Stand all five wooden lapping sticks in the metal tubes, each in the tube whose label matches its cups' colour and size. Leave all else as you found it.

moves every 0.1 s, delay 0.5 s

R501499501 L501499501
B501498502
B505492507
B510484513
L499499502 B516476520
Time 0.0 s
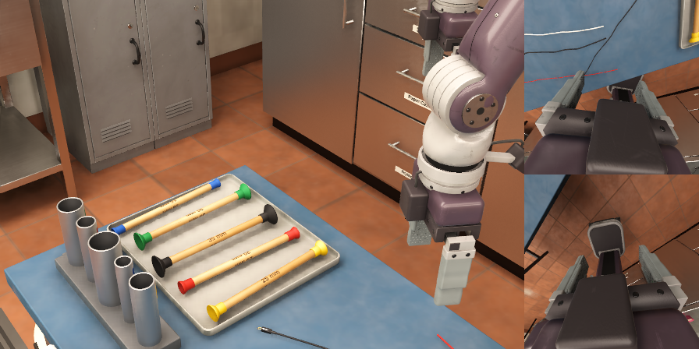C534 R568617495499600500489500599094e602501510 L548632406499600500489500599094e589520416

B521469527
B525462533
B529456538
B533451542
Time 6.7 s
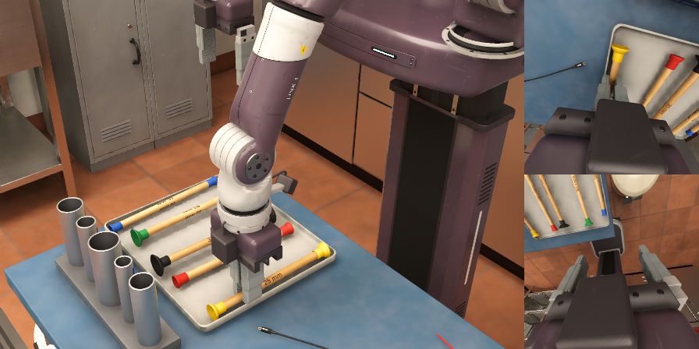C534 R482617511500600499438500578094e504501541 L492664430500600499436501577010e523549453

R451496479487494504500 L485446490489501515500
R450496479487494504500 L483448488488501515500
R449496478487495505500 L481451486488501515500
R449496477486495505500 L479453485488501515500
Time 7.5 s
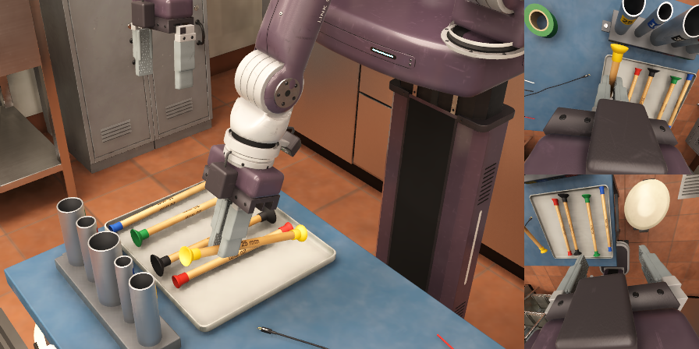C534 R453615498494596474429514569094e490507541 L482635424468592477437498578010e533526461

R450495478486495505500 L478463485488501516500
R452495479486495504500 L479465485488501516500
R460495482488496504500 L480470486487501515500
R472496487491497503500 L482473487487501515500
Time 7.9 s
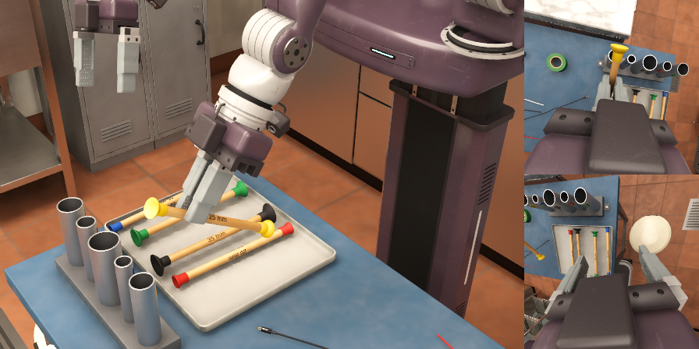C534 R431613488492590457422521559094e479515541 L473616417449578463439497579010e538518464

R485497493 L484478488487500515500
L486483489488500516500
Re499503499 L488491490487500516500e485519489
L490498492488501515500
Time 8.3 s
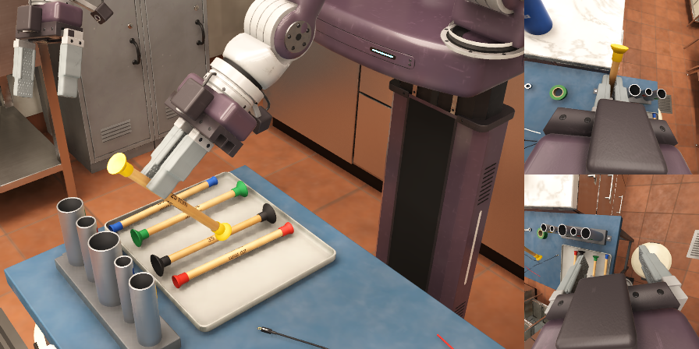C534 R412612480491580441417527549094e468526540 L464602411434557452440498580010e540517465

L493504495490501512500
L496506498493500508500
L500505500497500504500
R501498501 L501502501499500502500
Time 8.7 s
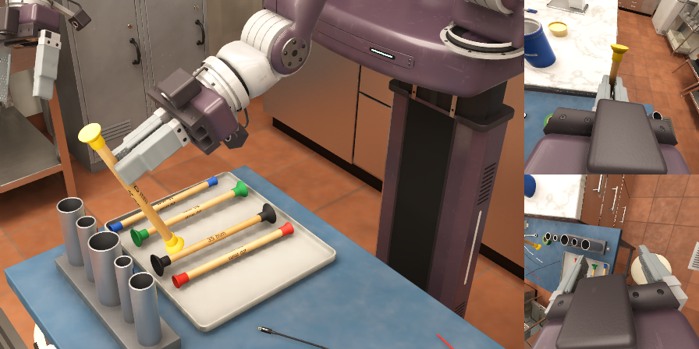C534 R408611478491578438416528547094e465529540 L457595406424532444441499581010e536522463

hold
hold
hold
hold
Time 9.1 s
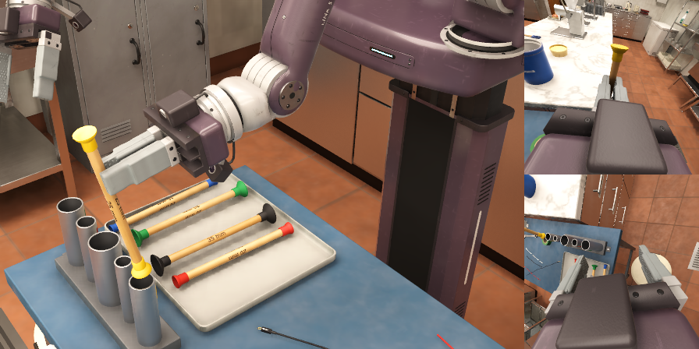C534 R408611478491578438416528547094e465529540 L455597404420517442441500581010e532530460

hold
R502499501
R503498501
hold
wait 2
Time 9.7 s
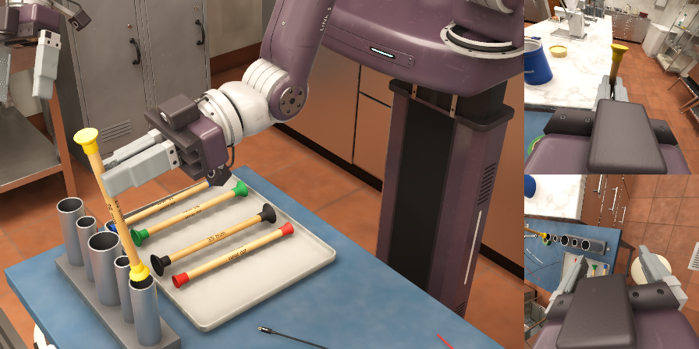C534 R408611478491578438416528547094e465529540 L455597404420516442441500581010e532530460

L502503501
L503508503
L502512502
L500512500
L500508500
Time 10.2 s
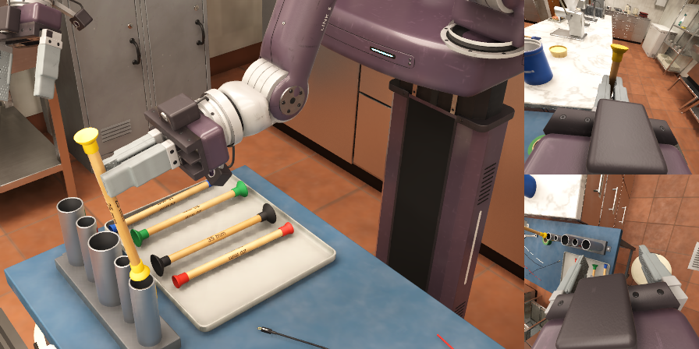C534 R408611478491578438416528547094e466529541 L455597404420516442441500581010e532530460

hold
hold
hold
L507507505497500504500
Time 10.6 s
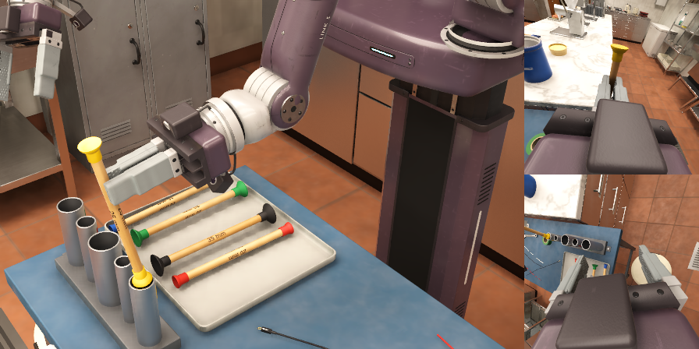C534 R408611478491578438416528547094e466529541 L455602405420516442441500581010e530534459

L513518508494500509500
L514531509493500510500
L511539507494500508500
L507539505496500505500
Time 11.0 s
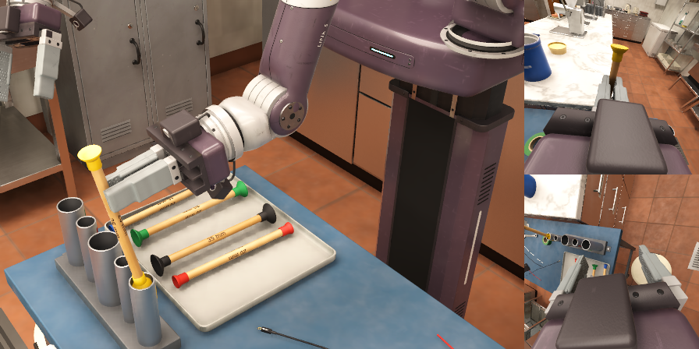C534 R408611478491578438416528547094e466529541 L455603405420516442441500581010e530534459

L505533504
L503522502499500501500
L502513501500500500517
L502505501500500500500
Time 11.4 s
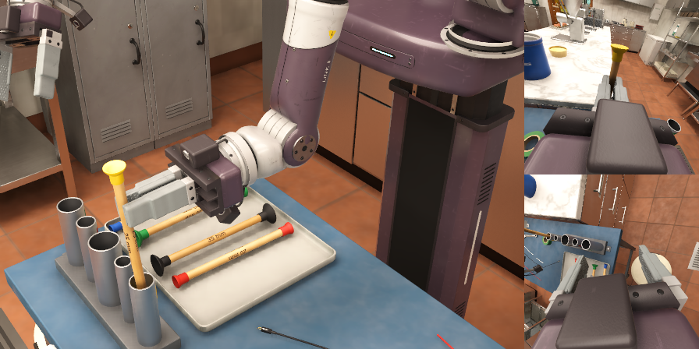C534 R408611478491578438416528547094e466529541 L459614408419502441441500581010e526549456

hold
hold
hold
hold
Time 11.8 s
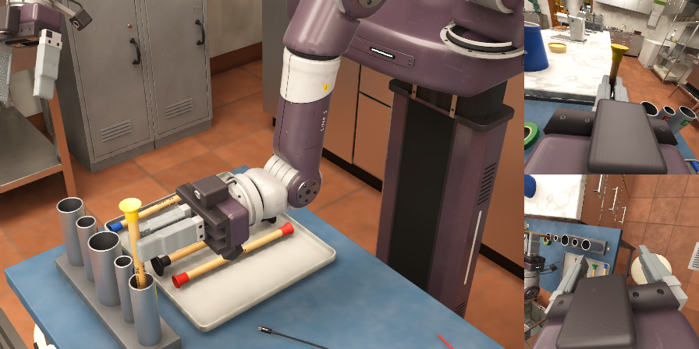C534 R408611478491578438416528547094e466528541 L460625408419499441441500581012e524560455

L510498507
L518499513501500500500
L515501515504501498500
L506503513507502496500
L500505516511502493500
L497508522515503490500
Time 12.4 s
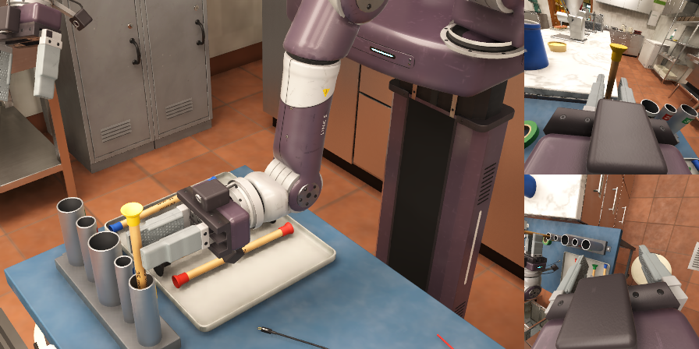C534 R408611478491578438416528547094e466529541 L460625409419500441441500581027e525560455

L495510527516504489500
L494511530516504488493
L492511532516504488500
L491511534516505487500
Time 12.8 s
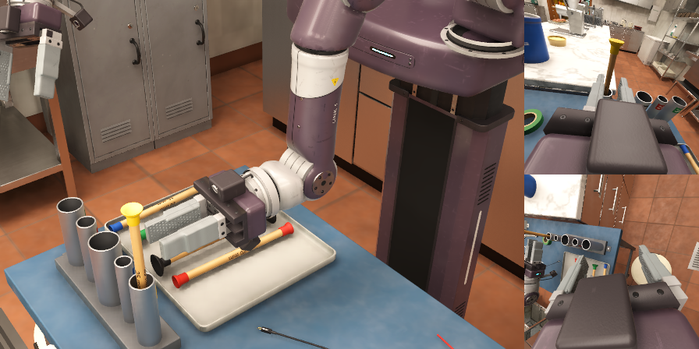C534 R408611478491578438416528547094e466529541 L465626414418507443443497582027e525554457

L489512536515505487500
L489512537514505486500
L488512538514504485500
L488512538513504485500
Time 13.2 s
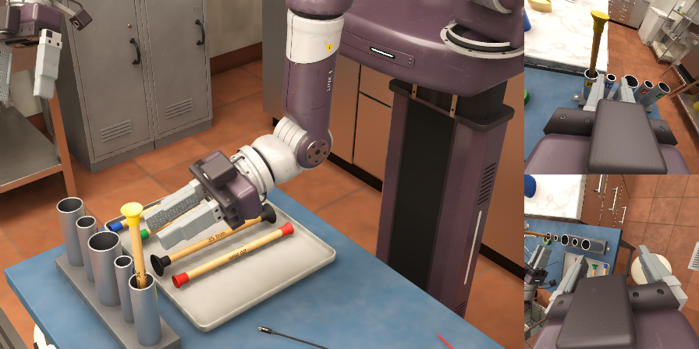C534 R408611478491578438416528547094e466529541 L463631426419532452445487583020e524545463

L488512538512504485500
L488512537512504485500
L488512536511503484500
L489513535510502483500
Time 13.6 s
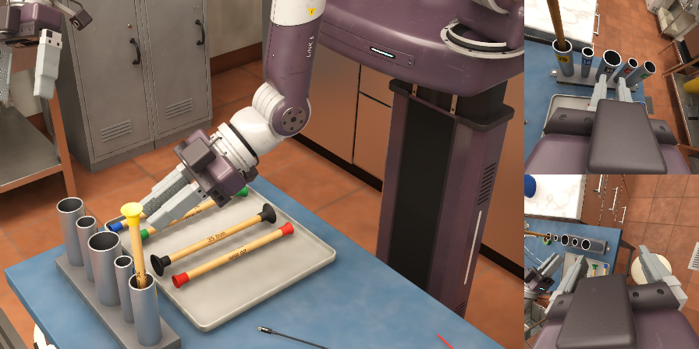C534 R408611478491578438416528547094e466529540 L458636441425556466448480583020e522538471

L490513534509501483500
L491512532508501483500
L492512530507500483500
L493512529506499483500
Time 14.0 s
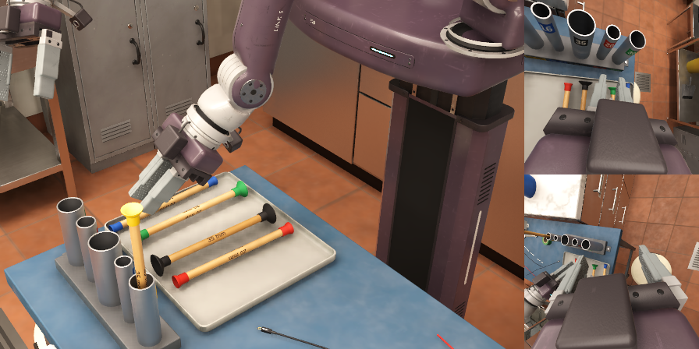C534 R408611478491578438416528547094e466529540 L452642456438576481447477582020e518537478

L495512524506498482500
L497512520505497483500
L499509513504497487500
L501506507502498491500
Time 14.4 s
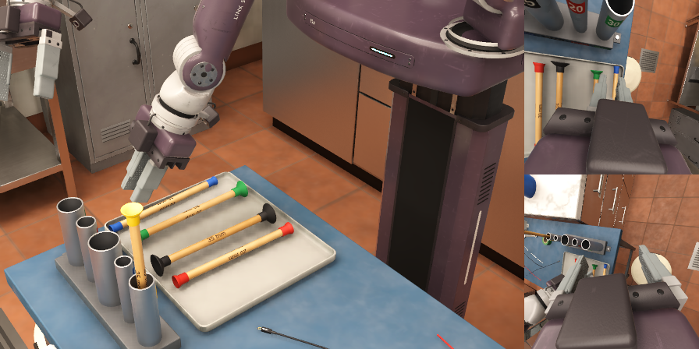C534 R408611478491578438416528547094e466529540 L447647469458590492443481580020e512541483

L501502503
hold
L502499500500500500500
L502499500
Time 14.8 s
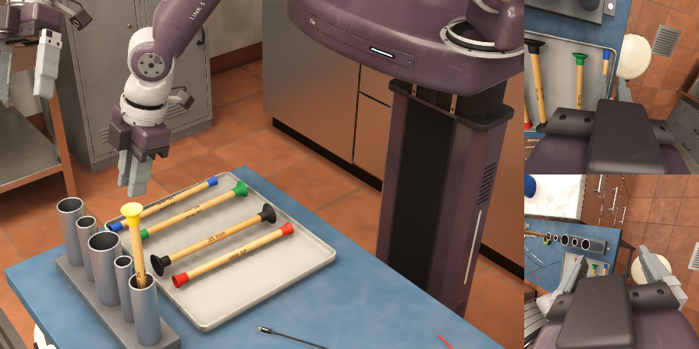C534 R408611479491578438416528547094e466529540 L445653479482598497436490576020e507552487

hold
hold
hold
L502499499
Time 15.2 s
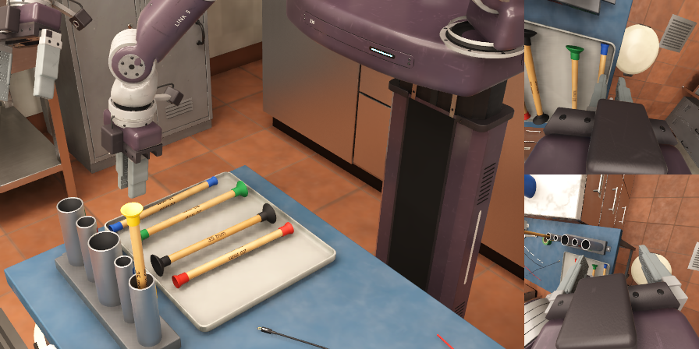C534 R408611478491578438416528547094e466528540 L445654480488599498435493575020e506554487

hold
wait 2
L504511499501500495500
L507522499501500491500
L506524499501500492500
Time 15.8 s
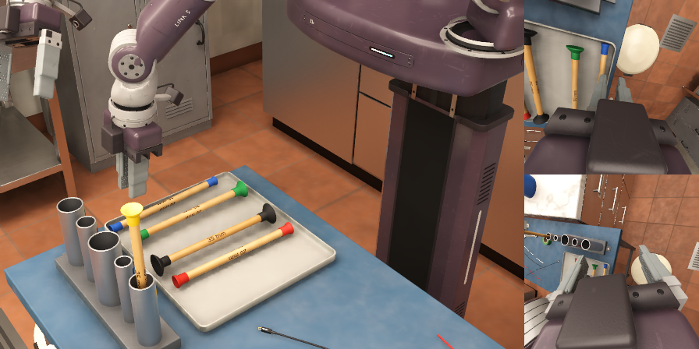C534 R408611478491578438416528547094e466529541 L445654480488599498435493575020e506554487

L503517500501499495500
L503508499
L505502498
L508501494
L510501491
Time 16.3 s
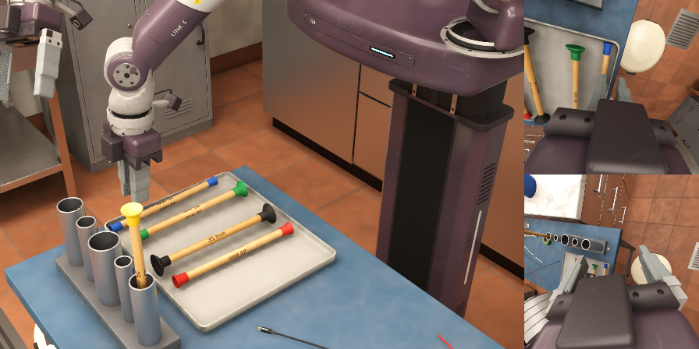C534 R408611479491578438416528547094e466529541 L446660480496600499434498575020e504564487

L511501489500500500500
L511501490
L507500494
L504499497
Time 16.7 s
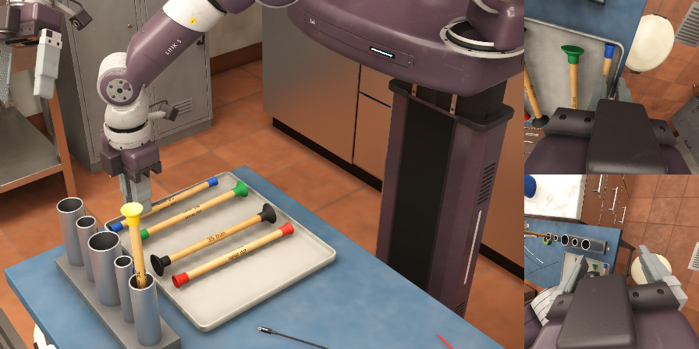C534 R408611479491578438416528547094e466529540 L447663479499600500434499575020e504566486

hold
L502498499
hold
hold
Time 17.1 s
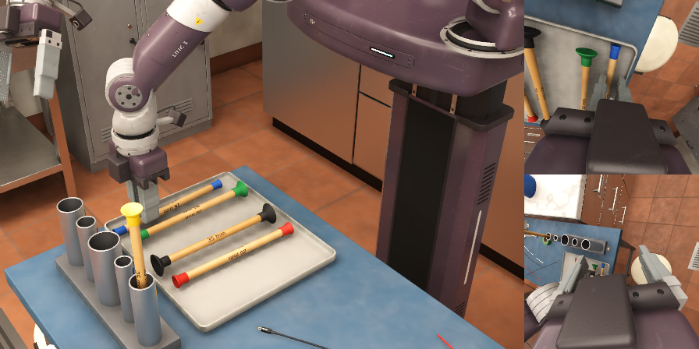C534 R408611478491578438416528547094e466529541 L450663475499600500434499575020e505563484

L503500499
L504501497500501500500
L503503498
L502505499
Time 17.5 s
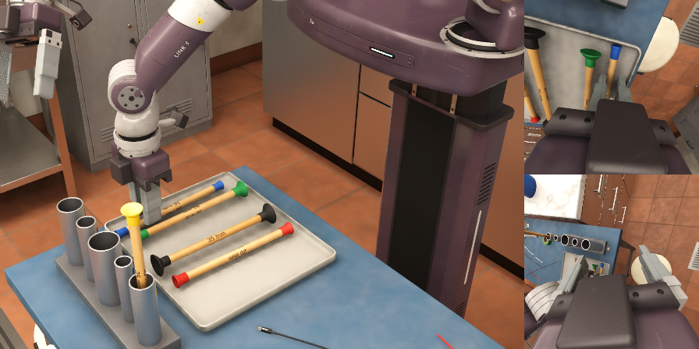C534 R408611479491578438416528547094e466529541 L451663475499600500434500575020e505563483

L502504500
hold
hold
L501499500500500500480
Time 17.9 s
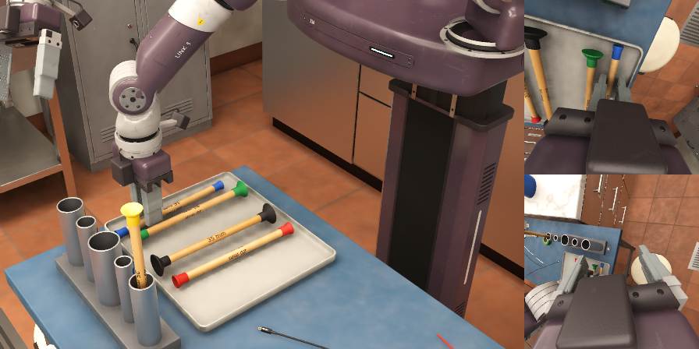C534 R408611478491578438416528547094e466529541 L451664474499600500434500575020e505563483

hold
hold
hold
hold
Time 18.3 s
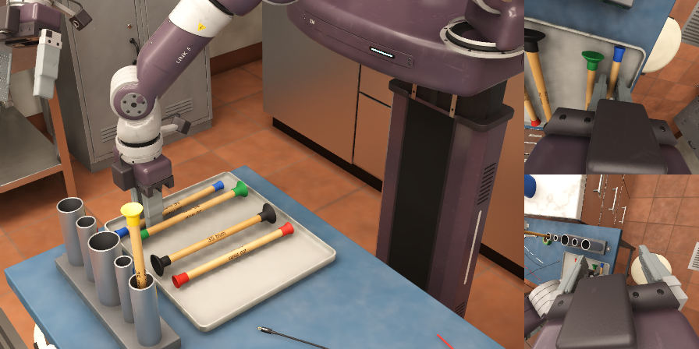C534 R408611478491578438416528547094e466529541 L451666474499600500434500575020e505564483

hold
L501487500499501504500
L500473498498503509500
L501458494497504514500
L504450488496504516500
L507446483495504517500
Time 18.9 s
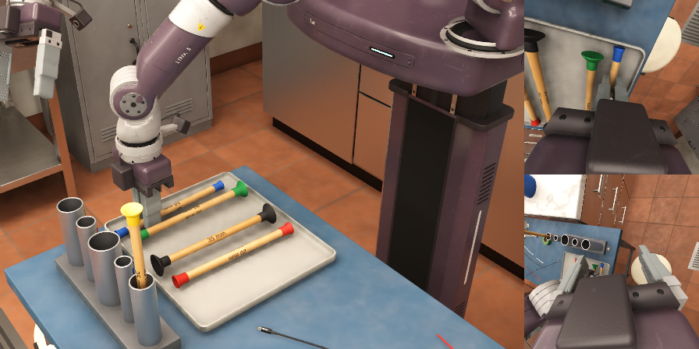C534 R408611478491578438416528547094e466529541 L451665474499600500434500575010e505565483

R502499500500500501500 L508448479495503517500
L506451473494501517500
L503452468492500517500
L500454465491500517500
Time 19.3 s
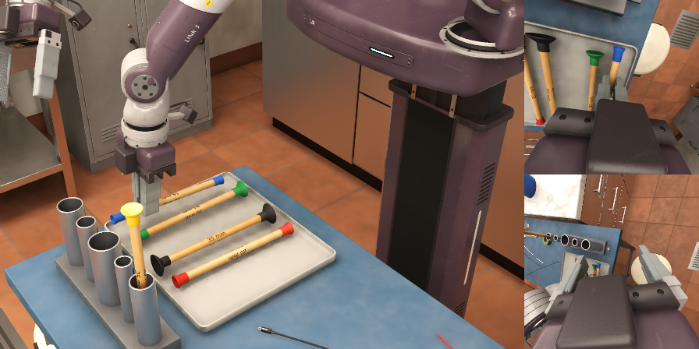C534 R408611478491578438416528547094e466529541 L451654472484599497438493578010e510545483

L499456462491499517500
L499458458490498516500
L498460456489498516500
L498463455487497516500
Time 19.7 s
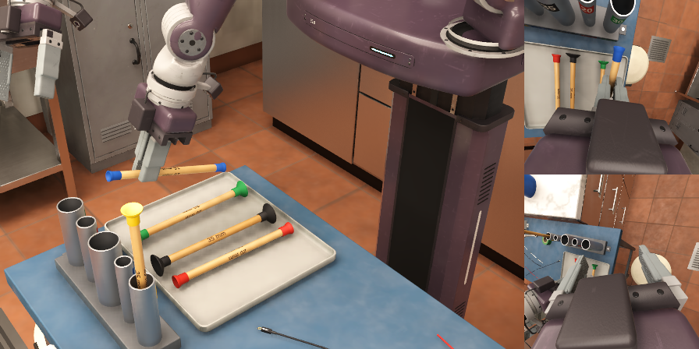C534 R408611479491578438416527547094e466529541 L453633463460591490444484581010e522526480

L497466456487497515500
L496470458486497515500
R501499500 L495473461485498515500
L496479464485498514500
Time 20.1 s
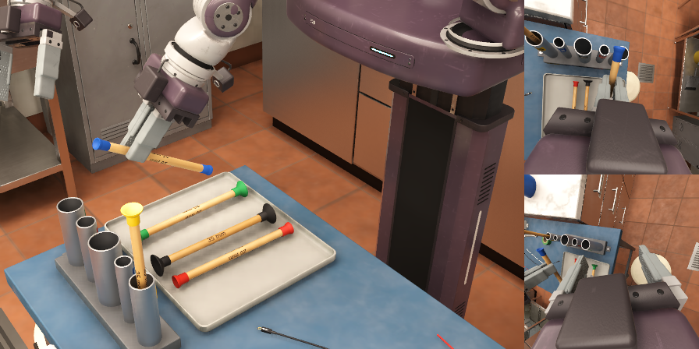C534 R408611478491578438416527547094e466529541 L453615447440577478447482583010e531518476

L496485467485498513500
Re499502499 L496492472484498513500e487518484
L496499477484499513500
L497503486487500510500
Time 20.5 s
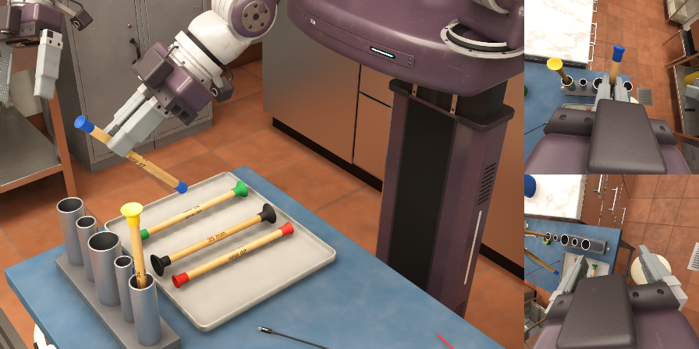C534 R408611478491578438416527547094e466529541 L451601429426556463447487584010e535518471

L498506494491500507500
hold
L501502501
L501501501
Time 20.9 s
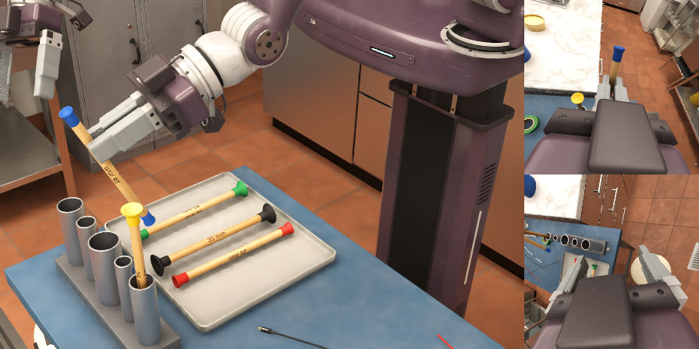C534 R408611478490578438416527547094e466529541 L449596416419533451447495585010e531524465

hold
hold
hold
hold
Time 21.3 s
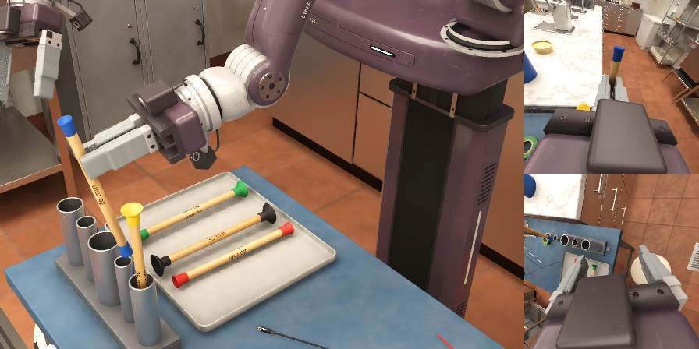C534 R408611478490578438416527547094e466529541 L448597414417520449448500585010e529529463

hold
L501499501
hold
hold
hold
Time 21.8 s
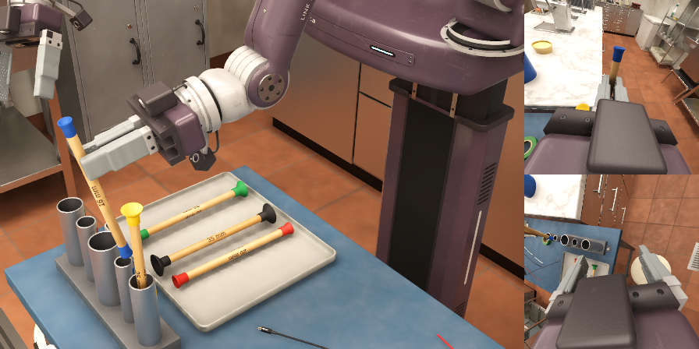C534 R408611478491578438416527547094e466529541 L447598414417520449448500585010e529529463

L500500500
L499501500
L499502500
L500503500
L500507500
L500511499
L500508499
hold
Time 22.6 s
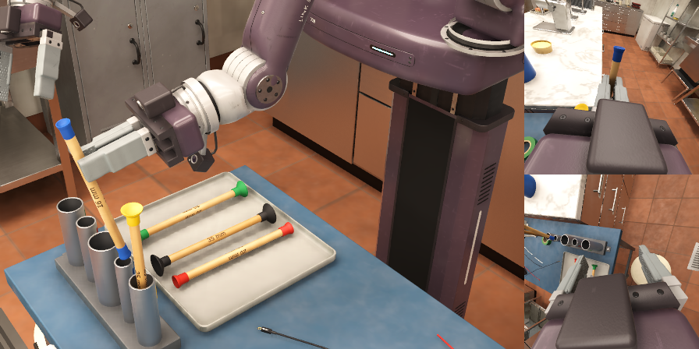C534 R408611478491578438416527547094e466529541 L447599414417520449448500585010e528530463

hold
hold
L509507506496500507500
L516518510493500512500
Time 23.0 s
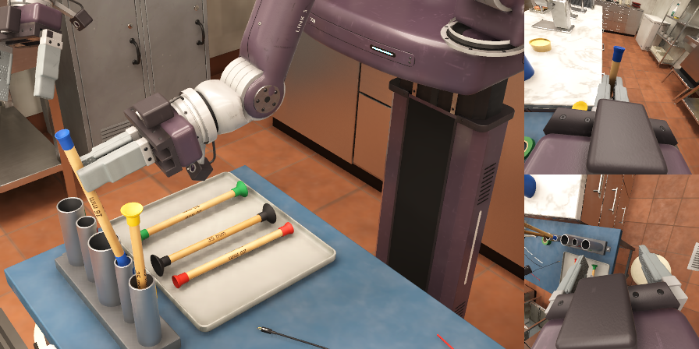C534 R408611478491578438416527547094e466529541 L446603413417520449448500585010e527533462

L518531511492500513500
L515538508493500510500
L510539506496500507500
L506534503498500504500
L504523502
